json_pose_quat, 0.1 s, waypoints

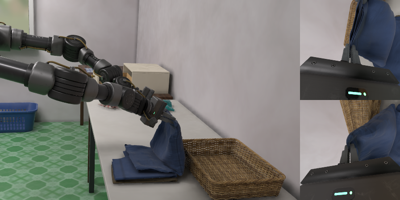R 834 -85 256, 86 27 -43, -44 0 -90, 5. L 831 43 256, 86 -27 -43, -44 0 -90, 5. Base. Camera 458 -1363 666, 21 95 -24, 98 -20 6
{"right": {"position": [0.834, -0.085, 0.256], "rotation": [0.453, -0.646, 0.543, -0.287], "gripper": 0.005}, "left": {"position": [0.831, 0.043, 0.256], "rotation": [0.287, -0.544, 0.645, -0.453], "gripper": 0.005}, "base": [0.000, 0.000, 0.000]}

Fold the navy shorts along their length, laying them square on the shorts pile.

{"right": {"position": [0.814, -0.085, 0.242], "rotation": [0.466, -0.640, 0.532, -0.300], "gripper": 0.004}, "left": {"position": [0.810, 0.043, 0.243], "rotation": [0.302, -0.533, 0.639, -0.466]}}
